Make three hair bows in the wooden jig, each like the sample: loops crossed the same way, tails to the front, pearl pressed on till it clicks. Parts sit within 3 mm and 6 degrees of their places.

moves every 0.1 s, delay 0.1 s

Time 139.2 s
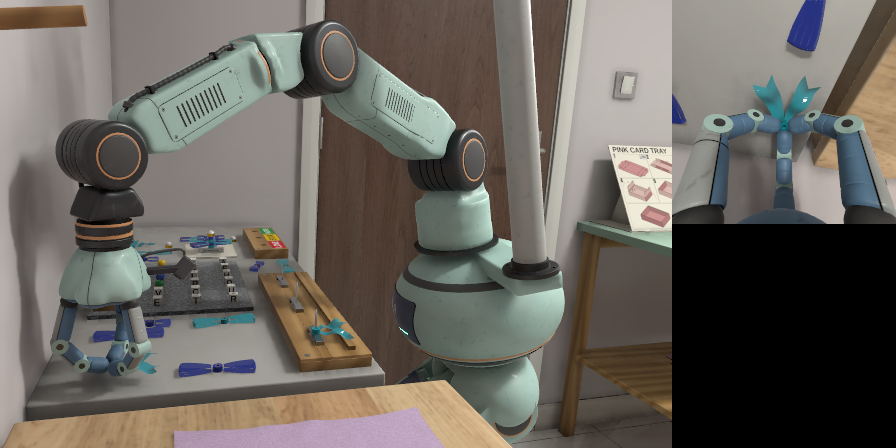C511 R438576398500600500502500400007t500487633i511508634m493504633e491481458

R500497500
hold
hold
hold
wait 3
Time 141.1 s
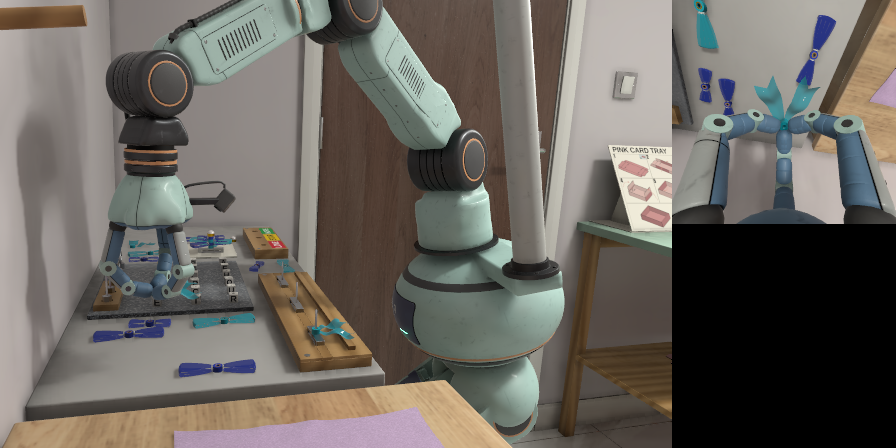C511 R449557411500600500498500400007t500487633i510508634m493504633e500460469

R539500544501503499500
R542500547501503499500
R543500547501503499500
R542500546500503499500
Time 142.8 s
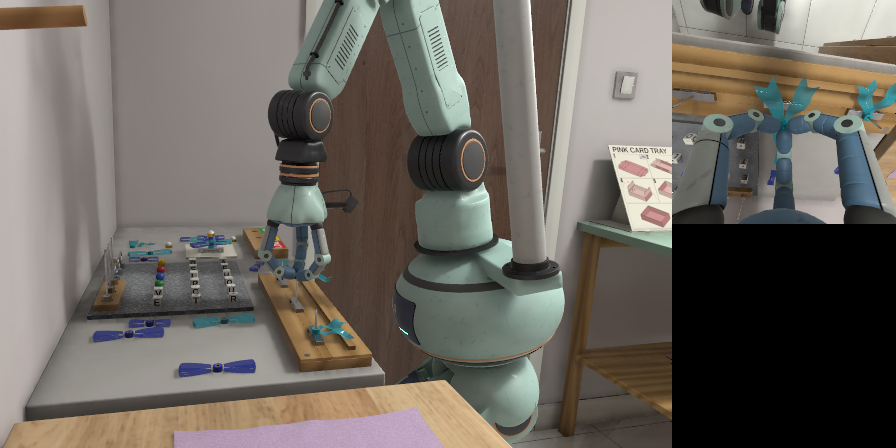C511 R487564456500600500489500401007t500487633i510507634m493504633e522433498

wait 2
R500503500
R499506500500499500500
R499507500
R500507500500499500500
R500508500
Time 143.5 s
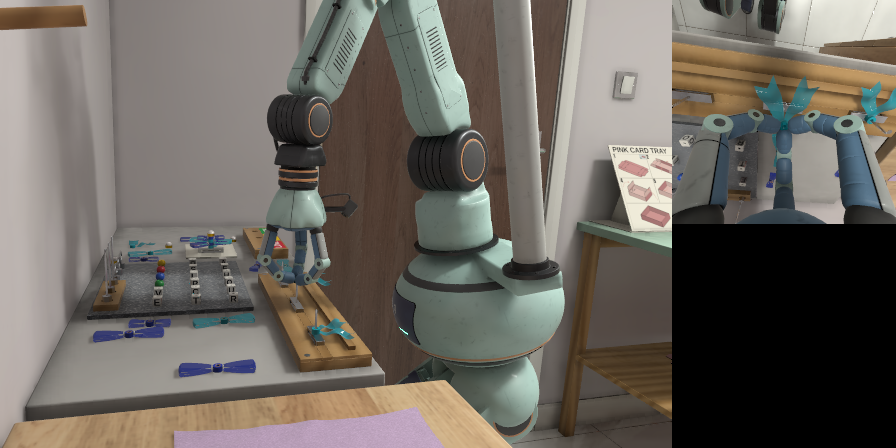C511 R487566456500600500490500400007t500487633i510507634m493504633e520434497

R500509501500499500500
R500512501
R500514500
R500512500
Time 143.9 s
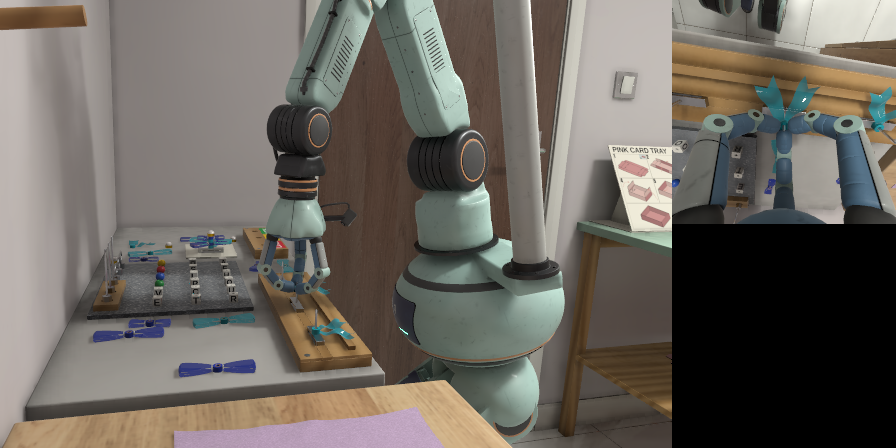C511 R487570456500600500492500400007t500487633i510507634m493504633e518436495

R500508500
R500504500
hold
hold
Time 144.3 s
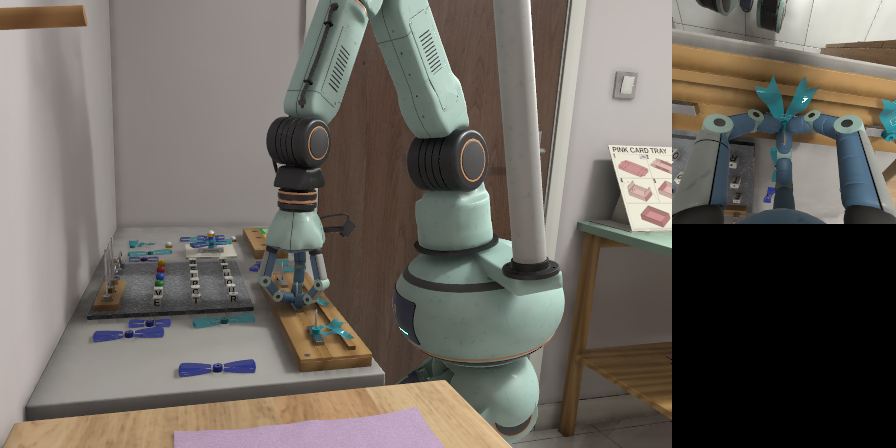C511 R487574456500600500491500400007t500487633i510507634m493504633e515437493

hold
Rt500502500i498498499
Rt500501500i499499500m501500500
Rt500499500i501501500m499501500
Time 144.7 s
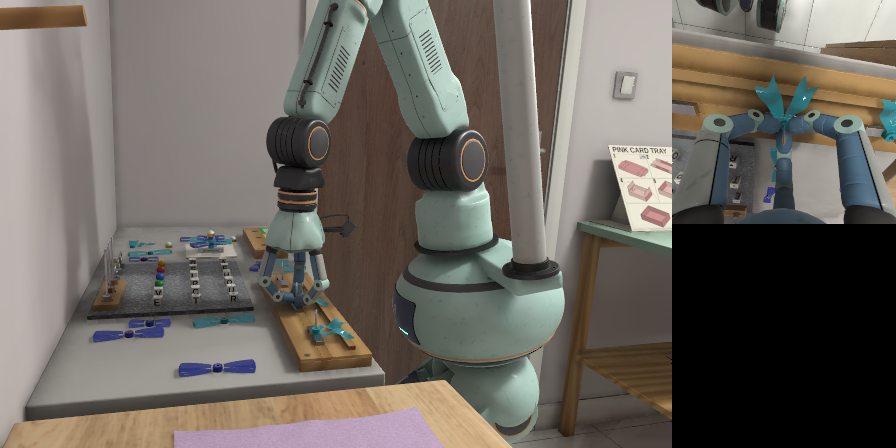C511 R487574456500600500491500400007t500487633i510507634m493504633e515437492

Rt500497499i503502499m497502500
Rt500495499i505502499m495503500
Rt500489499i510505499m488507500
Rt500493500i507503500m489506500
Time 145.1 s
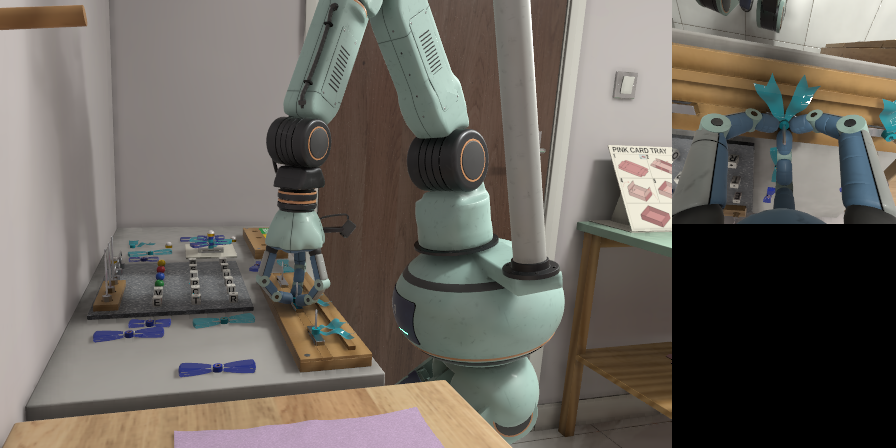C511 R487574456500600500491500400013t500484633i513509633m491506633e515437493

Rt500496500
Ri501500500
hold
hold
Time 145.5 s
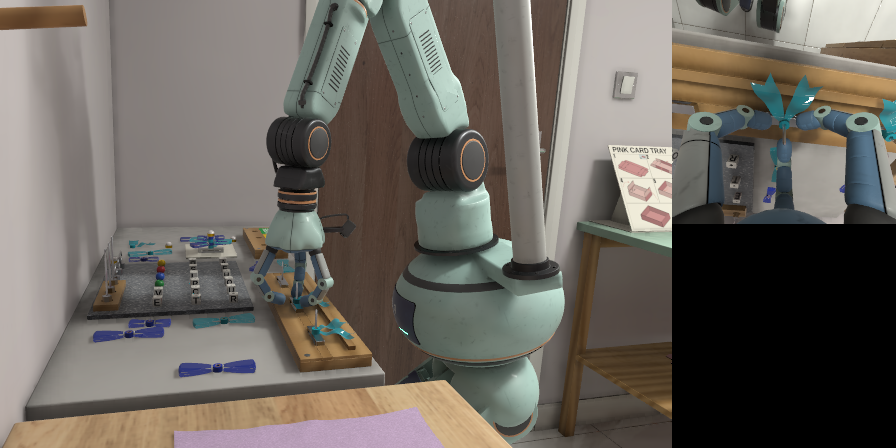C511 R487574456500600500491500400030t500477633i520512633m480512633e515437493

hold
Rt500506500i495497500m504497500
hold
Ri495497500m504497500
Rt500504500i495497500m505497500
Rt500504500i495497500m505498500
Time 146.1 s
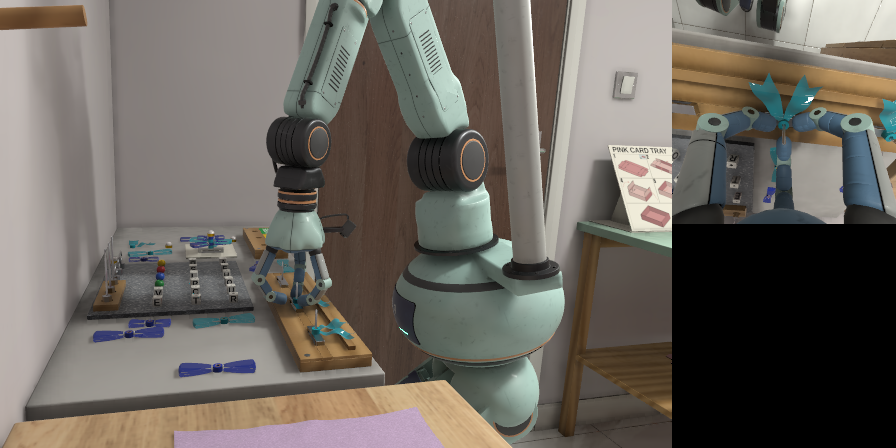C511 R487574456500600500491500400021t500482633i515509633m484509633e515437493

Ri495497500m505498500
Rt500505499i495496499m505497500
Rt500505499i495496499m504497500
Rt500505499i499498499m505497500
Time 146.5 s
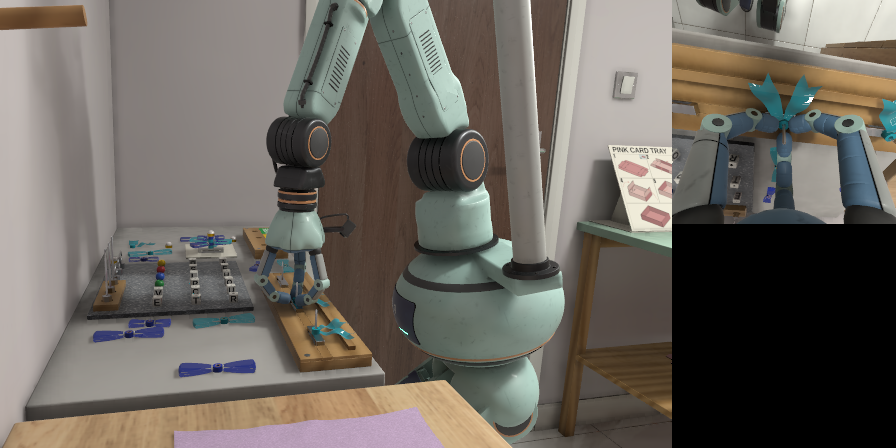C511 R487574456500600500491500400012t500485634i511508634m489507633e516437493

Rt500500499m505497500
Rm505497500
Rt500502499i497496498m500500499
Rt500503499i497497498
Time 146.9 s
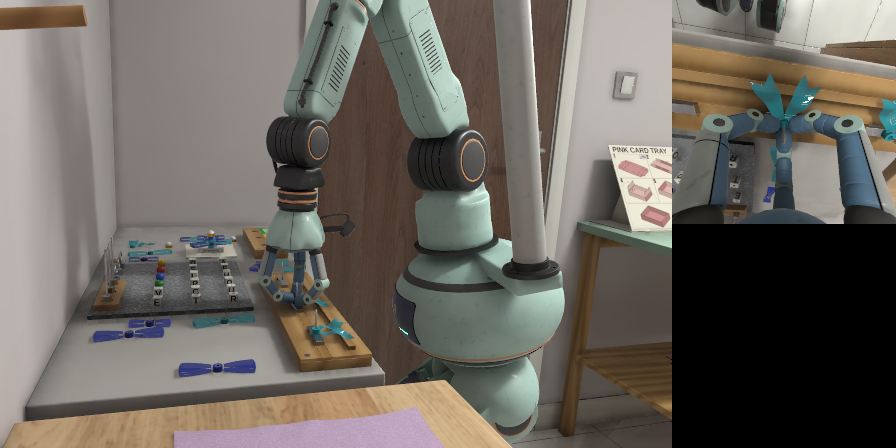C511 R487574456500600500491500400008t500486634i511508634m494503633e516437493

hold
hold
R500500500500503500500
R500500500500505500500
R500500500500506500500
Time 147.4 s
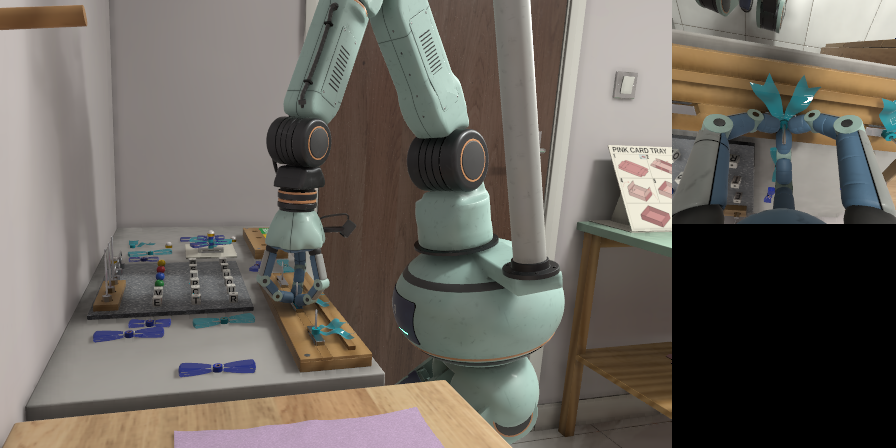C511 R487574456500600500490500401007t500486634i511507634m493504632e516437493

R500501500500506500500
hold
R500500500
hold
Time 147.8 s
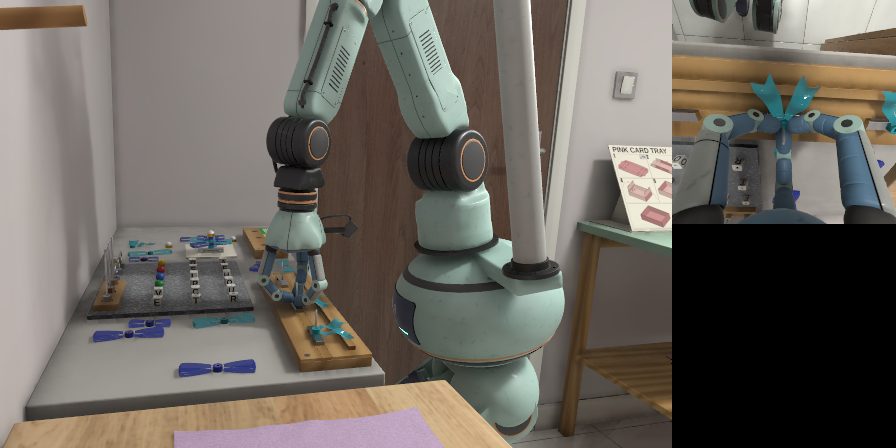C511 R487574456500600500482500402007t500487633i511507634m493504632e516437493

hold
Ri498498499
Rt500501500i499499500
Rt500499500i501501500m499501500
Rt500496500i503502500m497502500
Rt500494500i505502500m495503500
Rt500488500i510505499m488507501
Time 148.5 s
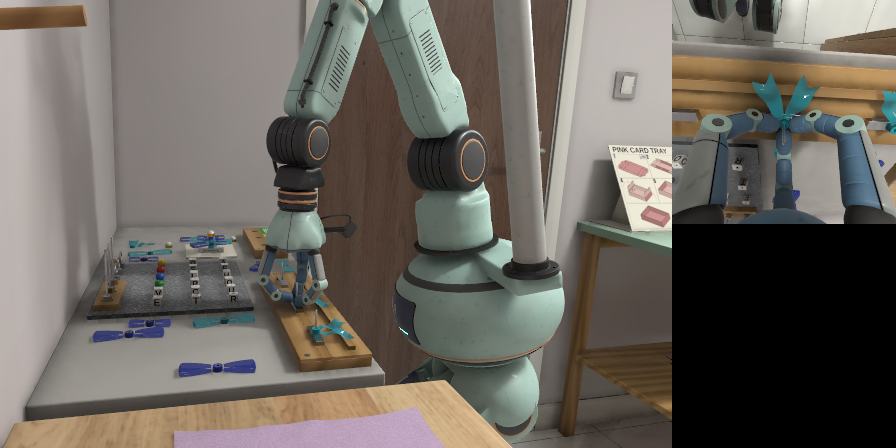C511 R487574456500600500483500402011t500484634i512509634m491505632e516437493

Rt500493499i508503498m490506500
Rt500497499i505502499
hold
hold
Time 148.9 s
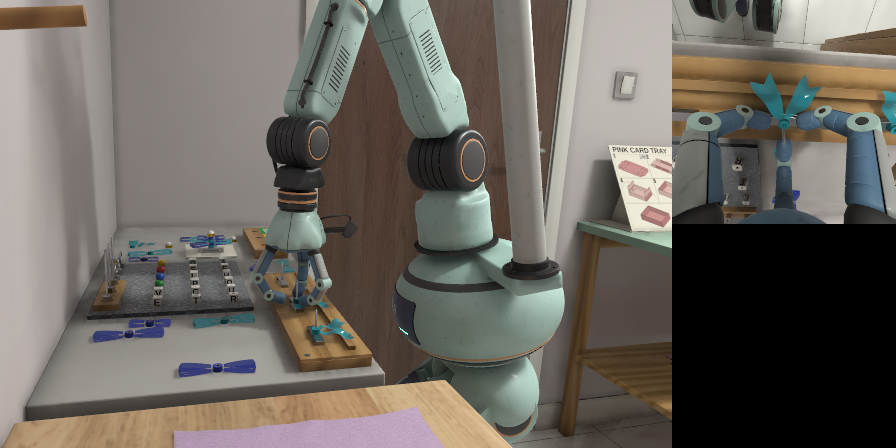C511 R487574456500600500483500402030t500476633i520512633m481511632e516437493

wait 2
R500495500
R500488500
R500481500
R499477501
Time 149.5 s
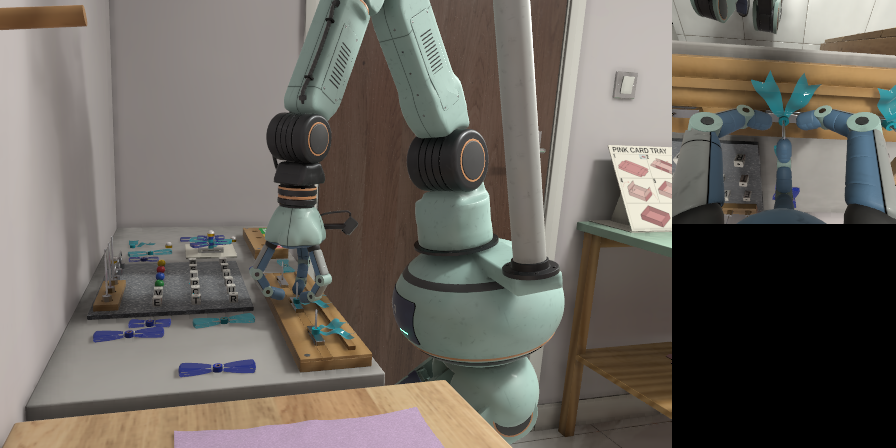C511 R487571456500600500483500402030t500477633i520512633m481511632e517436494

R495479505
R489485512500498500500
R479492522500496500500
R469496531500494500500
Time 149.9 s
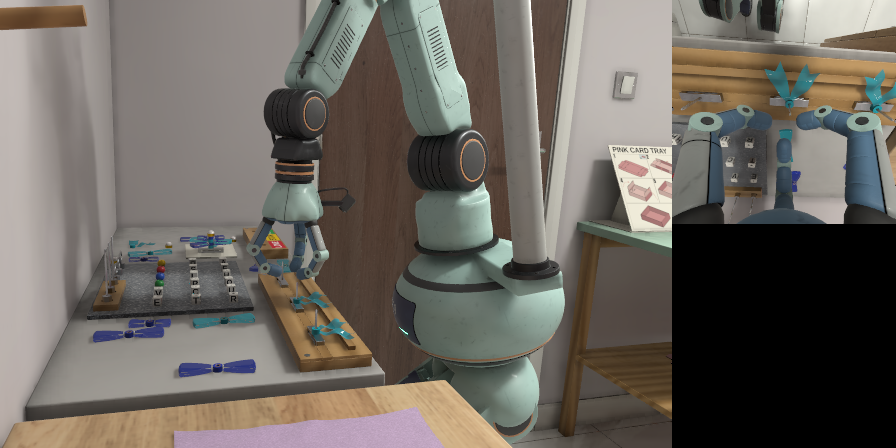C511 R485563458500600500484500401030t500477633i520512633m481511632e522433500

R461498540501492500500
R457499544501489500500
R454500547501487501500
R453501549501486501500
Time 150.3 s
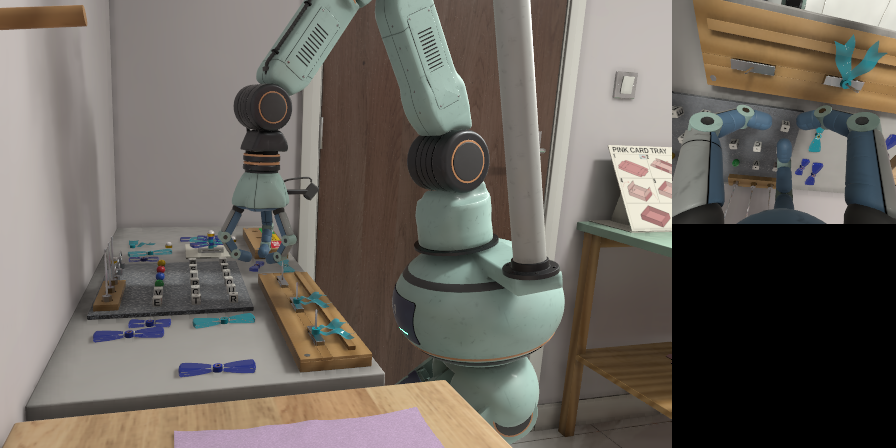C511 R469562473501600500496500400030t500477633i520512633m481511632e518434504

R454501548501486501500
R453500548501485500500
R453500548501484500500
R453500548501483501500
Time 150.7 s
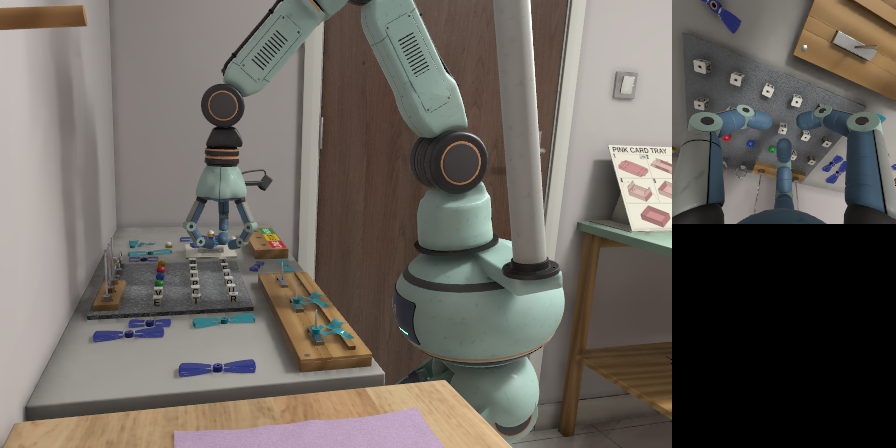C511 R448562493501600499517499401030t500477633i520512633m481511632e509438507

R454500548501483501500
R454501548501483501500
R454501547501484501500
R454501547501484501500
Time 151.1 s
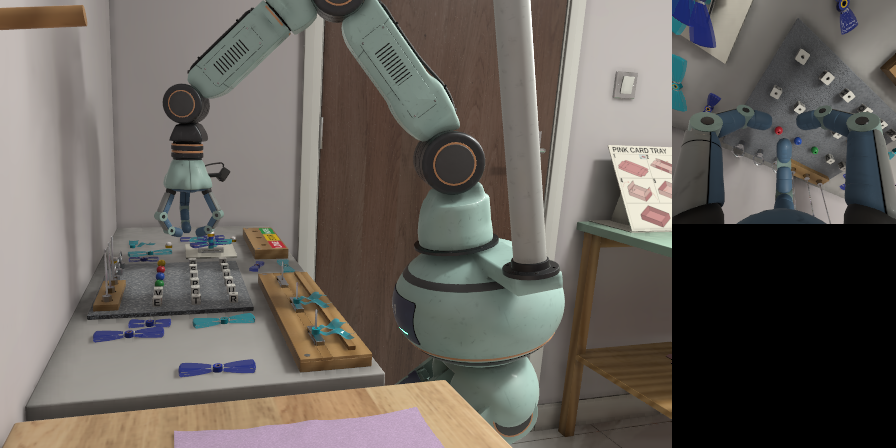C511 R428562513501600499541499409030t500477633i520512633m481511632e496446514

R454500547501484501500
R455500546501485501500
R459501542501488501500
R465501536501490500500
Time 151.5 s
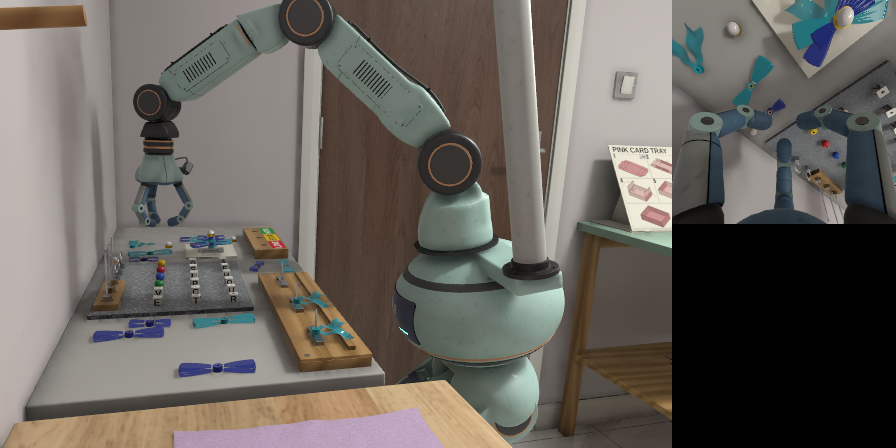C511 R407561533501600500561500421030t500477633i520512633m481511632e483458522

R470501530500492500500
R474502526500493501500
R479506522501495501500
R482511518501495501500
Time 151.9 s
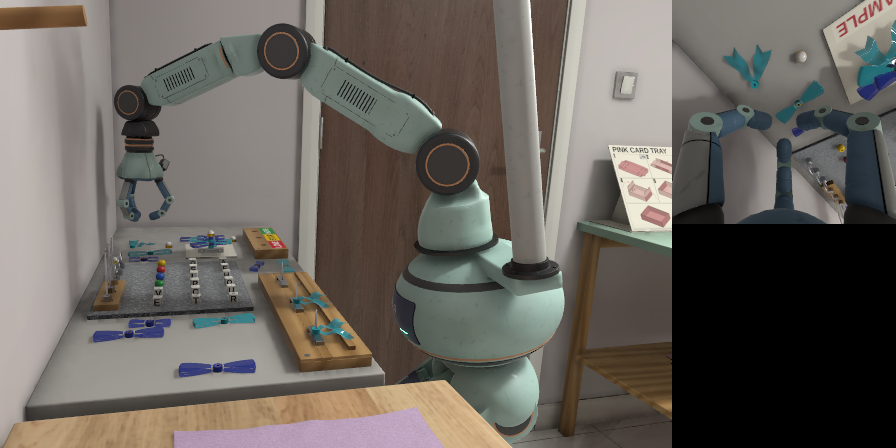C511 R394562546501600500571499429030t500477633i520512633m481511632e474473529

R486518514500496501500
R489523511500496501500
R493524507500497500500
R496522504500498500500
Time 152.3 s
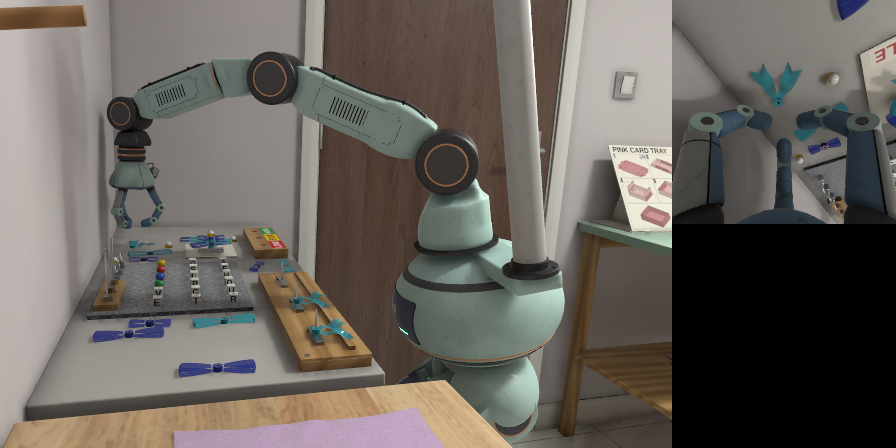C511 R387569553500600500575500434030t500477633i520512633m481511632e469485533

R498516501
R499510500
R500504500
R500502500500499500500
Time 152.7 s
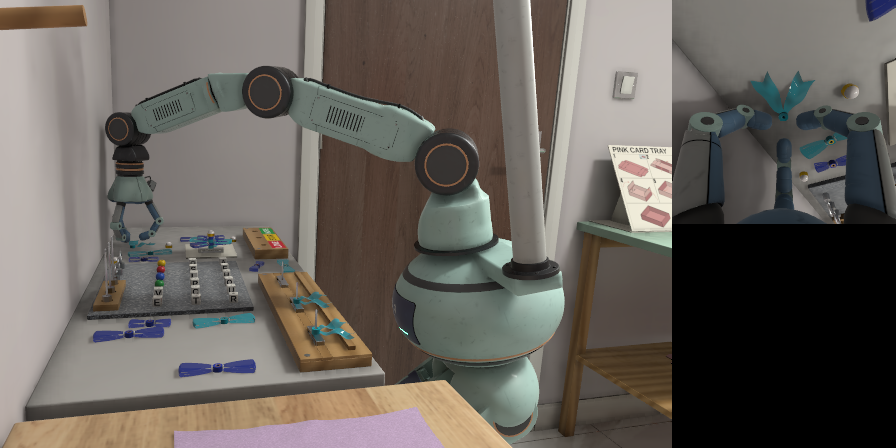C511 R386576554500600500576500436030t500477633i520512633m481511632e467490534

hold
hold
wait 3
R500504500
R500509500
